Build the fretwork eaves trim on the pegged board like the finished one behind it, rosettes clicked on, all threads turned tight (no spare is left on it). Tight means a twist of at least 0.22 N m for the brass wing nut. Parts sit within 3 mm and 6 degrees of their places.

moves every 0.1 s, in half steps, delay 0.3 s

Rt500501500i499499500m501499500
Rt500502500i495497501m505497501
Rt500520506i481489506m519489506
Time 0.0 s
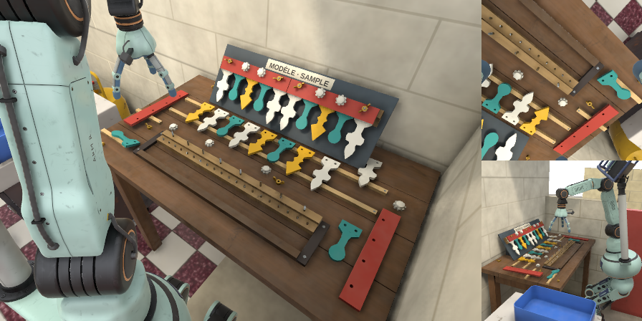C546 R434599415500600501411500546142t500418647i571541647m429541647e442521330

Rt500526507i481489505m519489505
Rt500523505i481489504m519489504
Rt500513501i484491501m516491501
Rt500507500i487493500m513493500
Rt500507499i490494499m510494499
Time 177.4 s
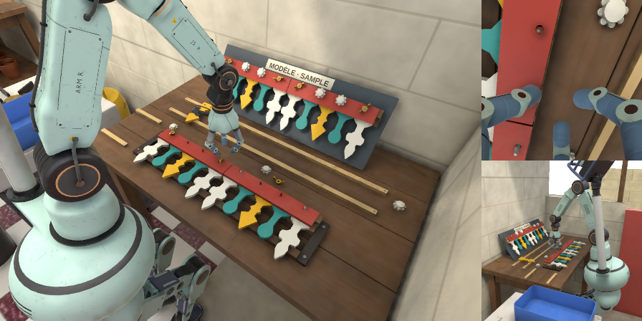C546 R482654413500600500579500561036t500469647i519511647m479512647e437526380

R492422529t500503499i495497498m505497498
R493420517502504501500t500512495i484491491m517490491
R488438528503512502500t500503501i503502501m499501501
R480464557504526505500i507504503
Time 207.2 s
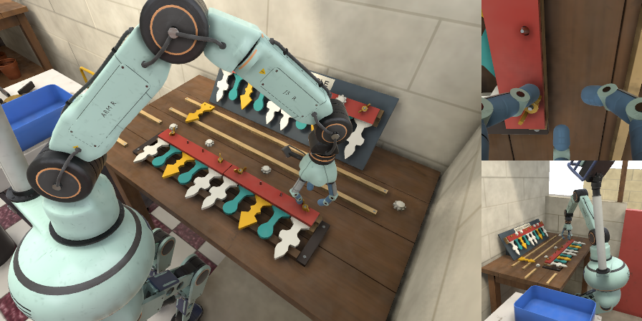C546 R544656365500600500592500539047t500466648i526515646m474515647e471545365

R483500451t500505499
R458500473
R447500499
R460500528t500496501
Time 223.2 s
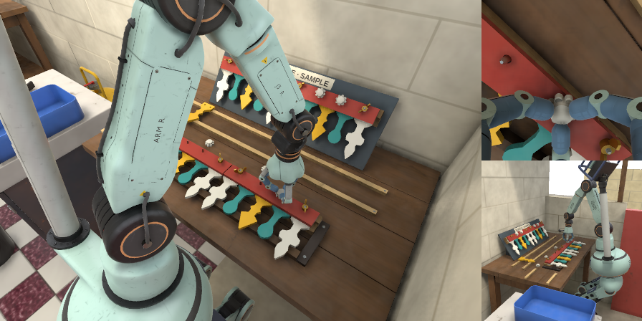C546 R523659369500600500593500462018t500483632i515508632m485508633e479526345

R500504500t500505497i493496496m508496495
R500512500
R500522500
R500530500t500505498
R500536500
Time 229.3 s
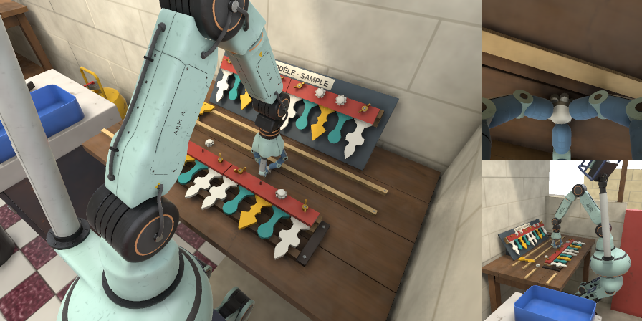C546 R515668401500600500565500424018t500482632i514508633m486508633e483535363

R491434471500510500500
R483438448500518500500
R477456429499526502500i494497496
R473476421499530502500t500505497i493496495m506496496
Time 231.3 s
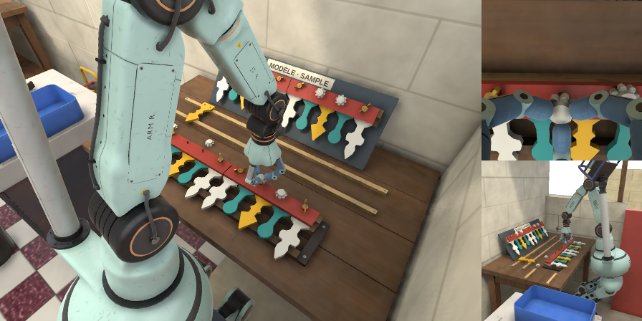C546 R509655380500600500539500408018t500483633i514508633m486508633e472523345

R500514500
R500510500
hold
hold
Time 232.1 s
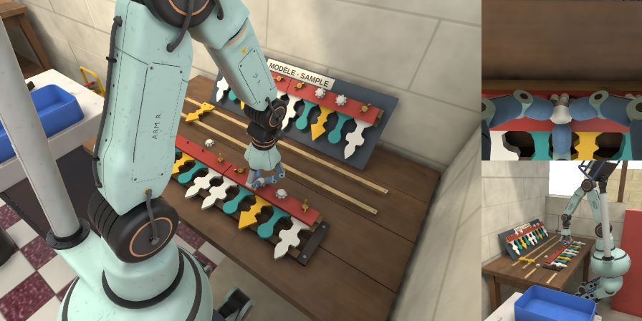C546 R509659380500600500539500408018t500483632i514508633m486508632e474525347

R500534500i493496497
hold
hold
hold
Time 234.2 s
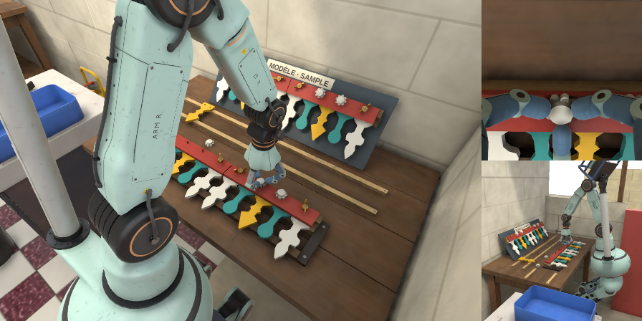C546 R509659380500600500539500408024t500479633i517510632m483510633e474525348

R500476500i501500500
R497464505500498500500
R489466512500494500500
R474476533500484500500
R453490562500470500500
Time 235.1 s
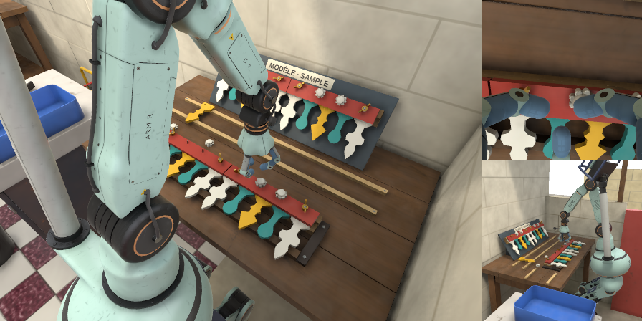C546 R503651387501600500551500414026t500479632i518510633m482510633e468522345

R415502609502446501500
R416502607502446501500
R423510597500450503500
R436522580500460503500
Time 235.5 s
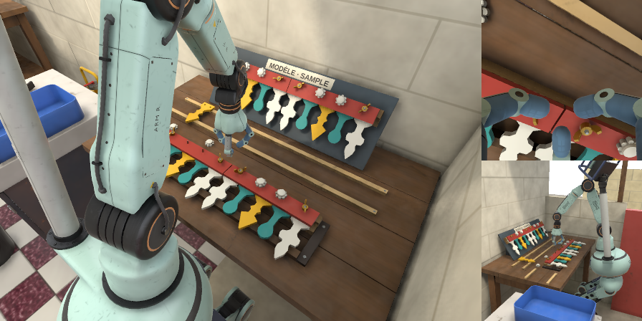C546 R486651410501600499580499440026t500479632i518510633m482510633e467525354

R457534553502472501500
R480538525502486501500
R494530508
hold
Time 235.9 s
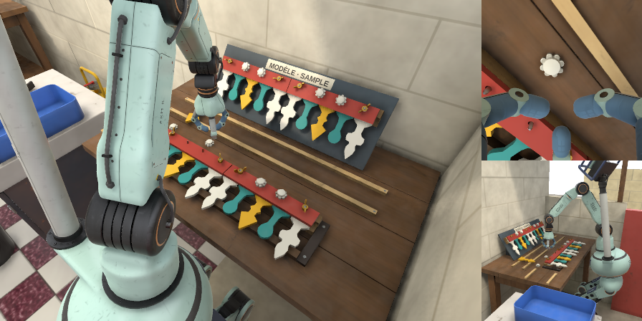C546 R470653430501600499596499472026t500479632i518510633m482510633e463532368

R500504500502500501500
hold
hold
R500508500500504500500
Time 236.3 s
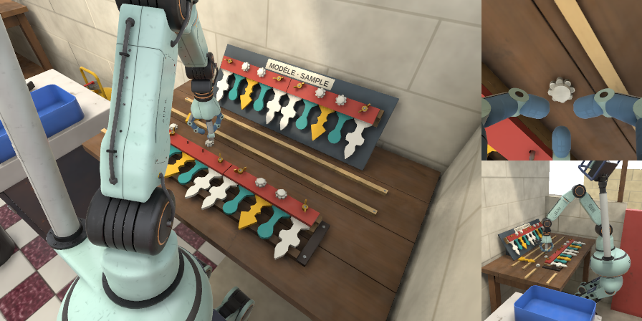C546 R467659434500600500598500478026t500479632i518510633m482510633e463535373

R500518500500510500500
R499530502500514500500
R499536502500516500500
R500534503
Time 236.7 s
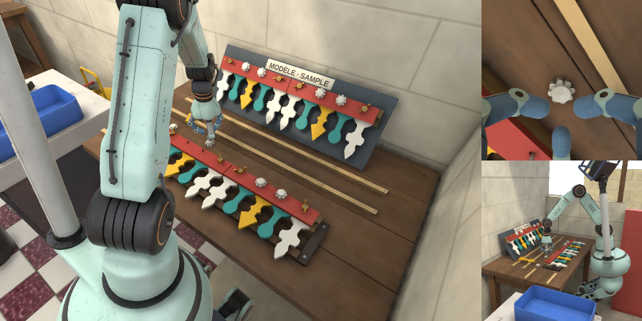C546 R467660434500600500597500477026t500479632i518510633m482510633e463536374

R500524500500504500500
R500512500
hold
hold
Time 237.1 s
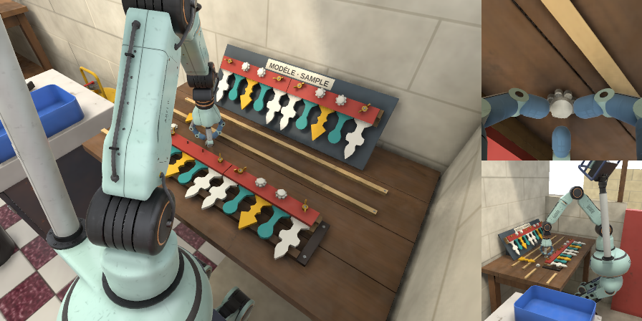C546 R467667434500600500595500468026t500479632i518510633m482510633e464539378

hold
hold
hold
R499498502
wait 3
Rt500505500i496498500m504498500
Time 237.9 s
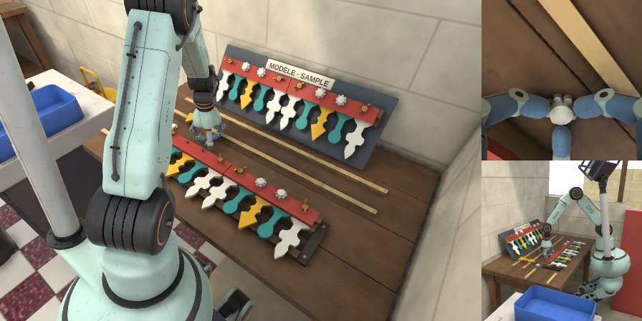C546 R467668434500600500595500467026t500479632i518510633m482510633e464540379

hold
Rt500505500i496498500m504498500
Rt500504500i496497500m504498500
Rt500499500i499500500m501500500
Rt500501498i497498497m503498497
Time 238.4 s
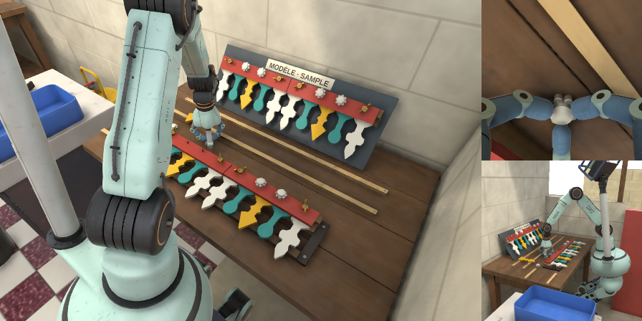C546 R467668435500600500595500467019t500483632i515509633m485509633e464540379

Rt500503497i494496495m506496495
Rt500502499i496498497m504498497
R500494500i495498497m505498497
R498482499t500503498
R499464492
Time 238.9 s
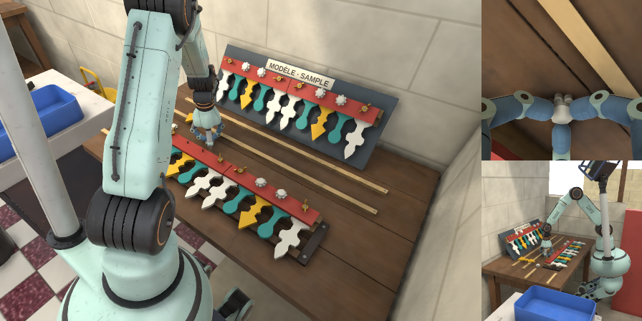C546 R467668435500600500595500467018t500483632i515508633m485508633e464540379

R498442482
R496436465500502500500
R492446443500504500500i495497497m506497497
R492462428500506500500
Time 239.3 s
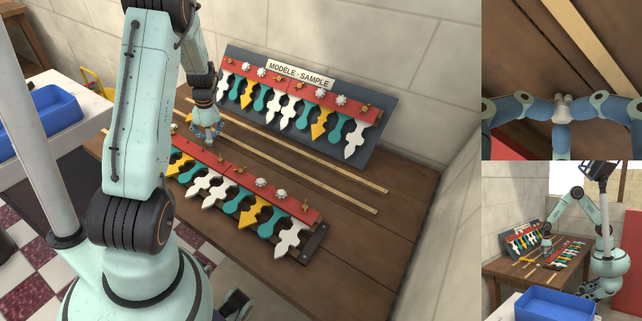C546 R467664434500600500595500467018t500483632i515508633m485508633e463538376

R491480420498506499500
R492494433497504500500i494497496m506497496
R494500457i495498497m505497497
R497500476
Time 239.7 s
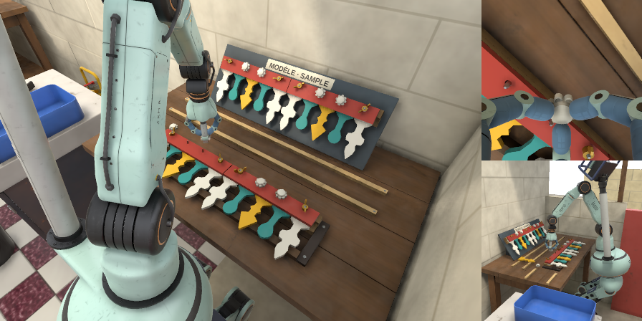C546 R465652422500600501594500465018t500483632i515508633m485508633e462528362

R500500490500502500500
hold
hold
R499506512498500499500
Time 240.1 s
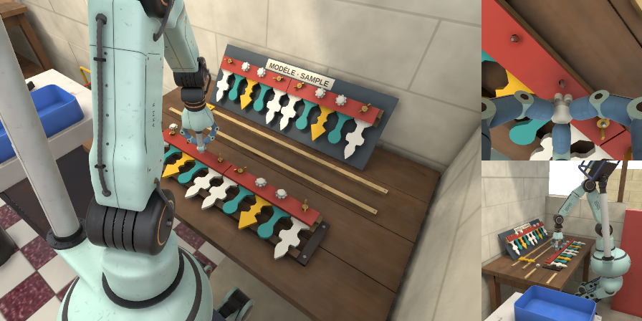C546 R464652411500600500593500463018t500483632i515508633m485508633e461524354

R498514523
R498516523
R498516513
R499514504
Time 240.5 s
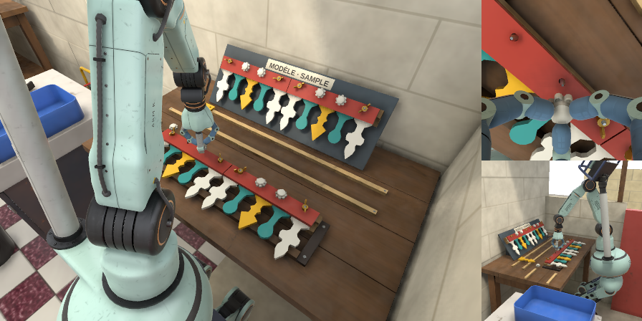C546 R464652412500600500593500462018t500483632i515508633m485508633e461525355

R500516500
R500518500
R500516500
R500510500
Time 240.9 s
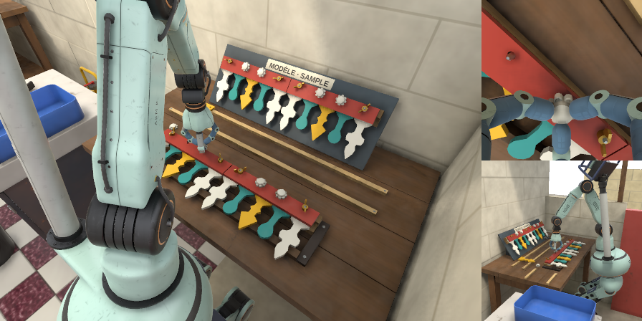C546 R464656415500600500593500462018t500483632i515508633m485508633e461527360

hold
hold
R500512500t500504498i493497496m507496496
R500522500m507496495
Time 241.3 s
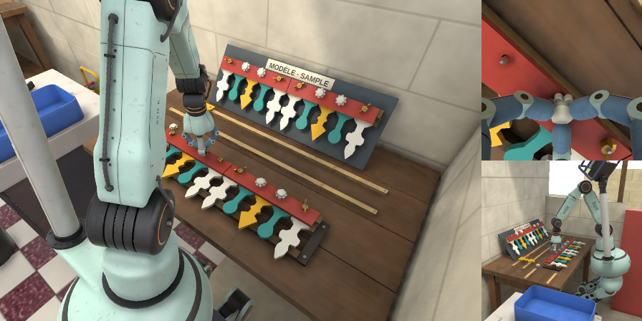C546 R464659415500600500593500462018t500483632i515508633m485508633e462528362

R500530500
R501536498i493496496
R501534498
hold
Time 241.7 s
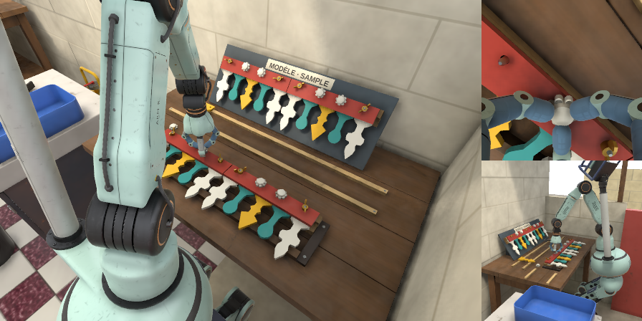C546 R463660415500600500593500462018t500484630i515509632m485509632e462528363

hold
R501520498
R501510498
R501502498
R500494500
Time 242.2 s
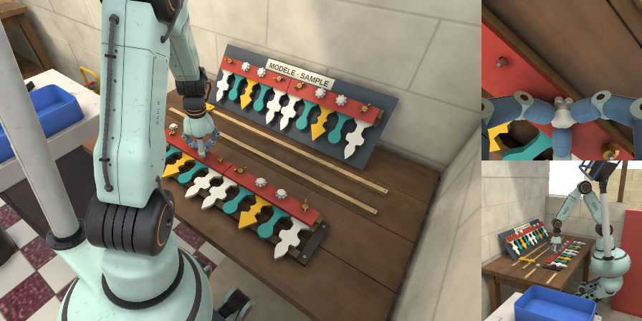C546 R464660415501600501593500462018t500484628i515509630m485509630e462529364

R500494500
hold
hold
Rt500502499i496498498m504498498
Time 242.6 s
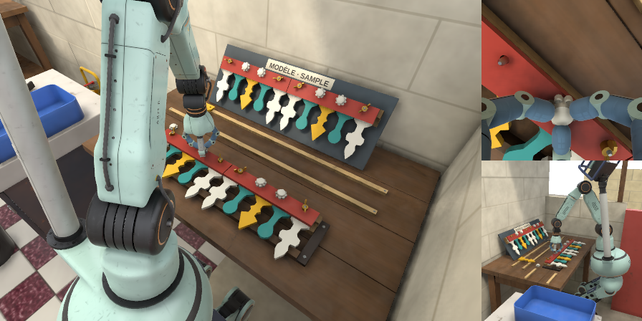C546 R464659415500600500593500462017t500484631i514508632m485508632e462528363

Rt500500499i499500500m501500500
Rt500498500i502501500m498501500
Rt500496500i503502500m497502500
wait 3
Rt500497500
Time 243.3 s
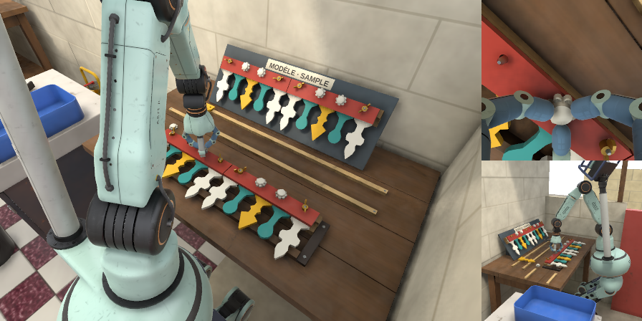C546 R464659415501600500593499462021t500483631i516509633m483509633e462528363

R497488500t500496500
R497474500
R494462505500498500500
R489456509500494500500t500499499
R480470525499488502500t500500501i501500500
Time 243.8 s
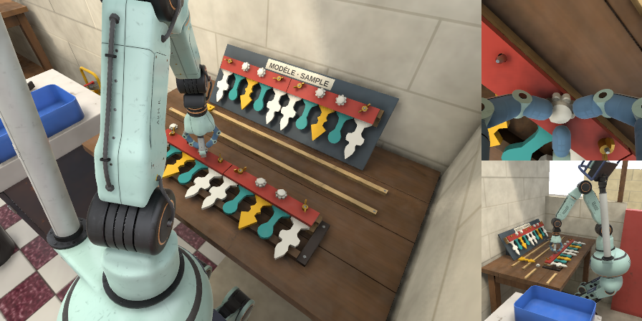C546 R464659415501600499593499462024t500481633i517510633m482510633e462528362

R465490546499478502500
R446500569500468500500
R431502586500460500500
R427502593499456502500
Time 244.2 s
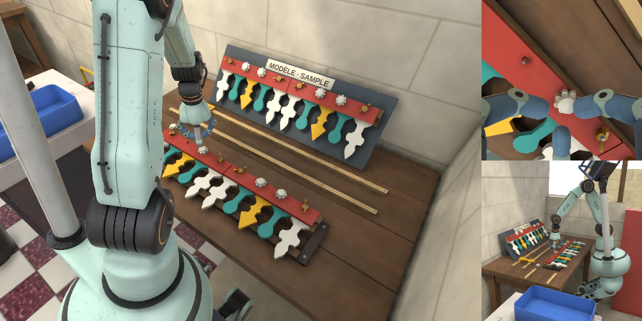C546 R460651419500600500595500469026t500479632i518510633m482510633e460526359

R423502597500454503500
R427502593502458501500
R429502589502458501500
R443512573502466501500
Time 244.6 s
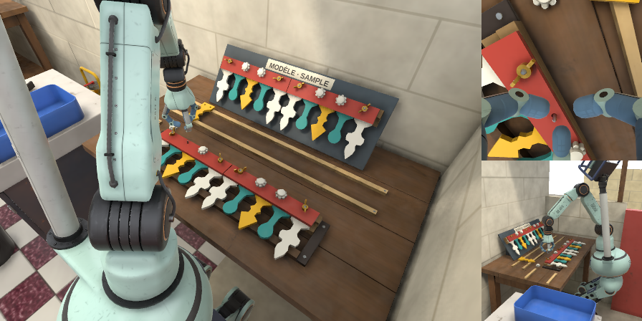C546 R444651441500600499600500503026t500479632i518510633m482510633e454535375

R462528549502478501500
R479536527502486501500
R492536511
R499526502
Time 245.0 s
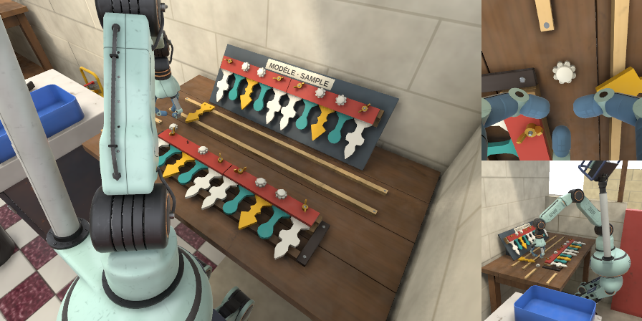C546 R431654456501600499596500528026t500479632i518510633m482510633e447545386

R501512498
hold
hold
hold
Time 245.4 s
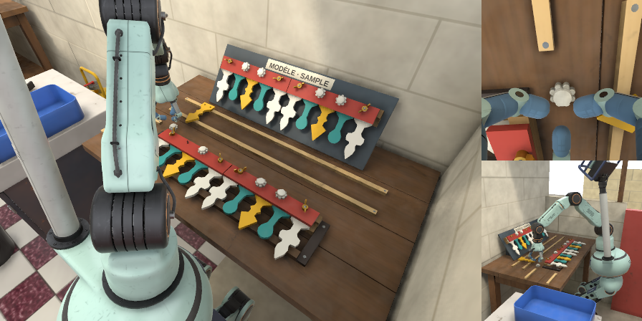C546 R430659458500600499595500531026t500479632i518510633m482510633e446548389

R502508501500504500500
R503518500500510500500
R503528500502514501500
R503534500502512501500
R501530498500508500500
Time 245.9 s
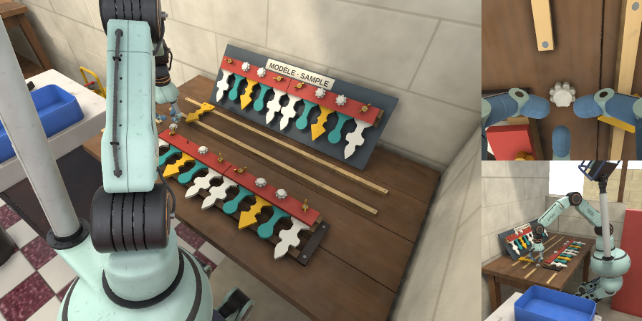C546 R430660458500600500595500530026t500479632i518510633m482510633e446548389

R501522498
R500512500
hold
hold
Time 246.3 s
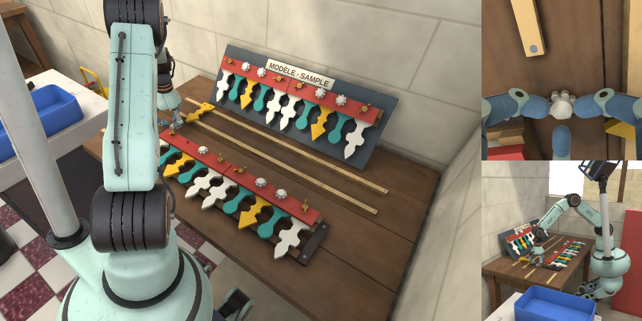C546 R431667458500600500598500522026t500479632i518510633m482510633e446551391

Rt500505500i495498500m505498500
hold
Ri495498500m505497500
Rt500504501i495497500m505497500
Rt500500499i498498498m502498498
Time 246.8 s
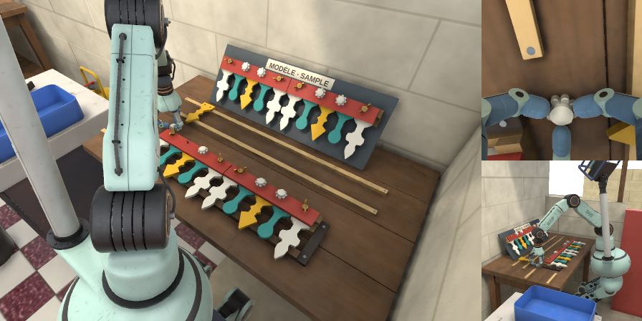C546 R431668458500600500598500521024t500480632i518510633m483510633e446552392

Rt500502498i495497496m505497496
R500500500t500503497i494496495m506497495
R501482498t500504497
R502462497500498500500t500505497i493497495m507497495
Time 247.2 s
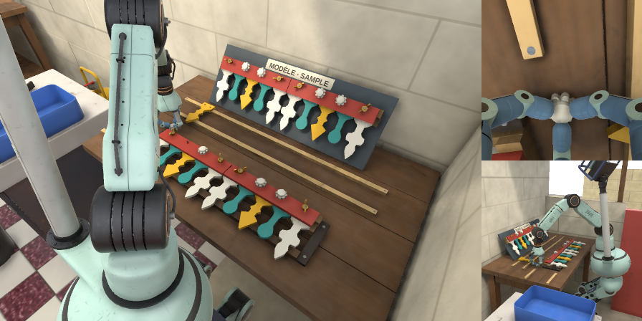C546 R431668458500600500598500522017t500483634i514508634m486508634e446552392

R510436485500490500500i492496495m507496495
R521424471500482500500
R531436456500472500500
R540458445500466500500
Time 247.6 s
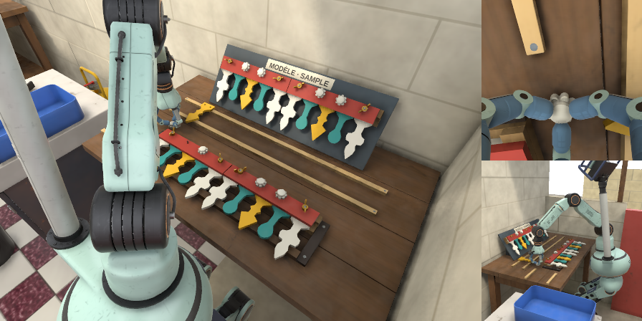C546 R431664458500600500598500522018t500483632i515508633m486508633e447550390

R542480441500464500500
R544492438497462500500
R544498438497462500500
R542500441500462500500
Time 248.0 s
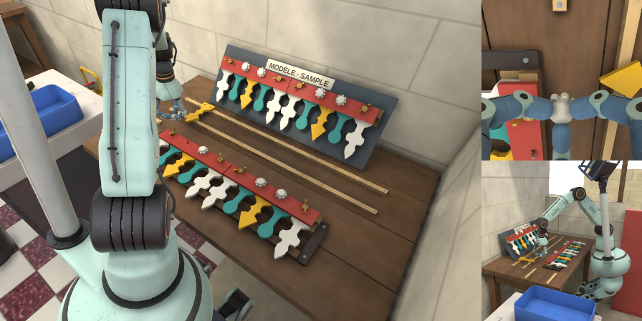C546 R438650447500600501590500544017t500483633i515508633m486508633e452536376

R542500441500462500500
R540500445498464499500
R529508459498474499500
R516514477498486499500
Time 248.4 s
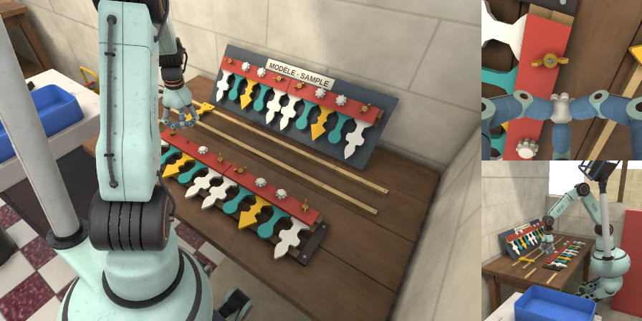C546 R447650435500600501576500565017t500483633i515508633m486508633e455531369

R507510490
hold
R500500500500500500500
hold
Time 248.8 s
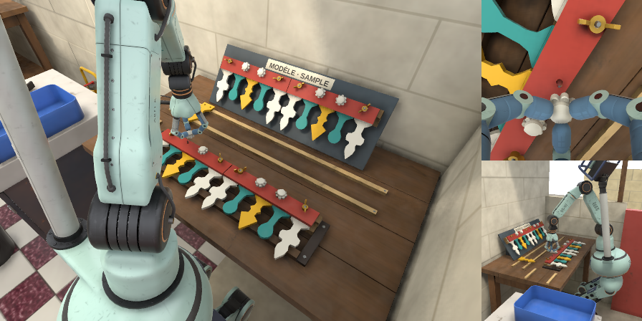C546 R453651426500600500561500579017t500483633i515508633m486508633e458529364

R497502500
R490506503
R481512506
R484514506
R490514503
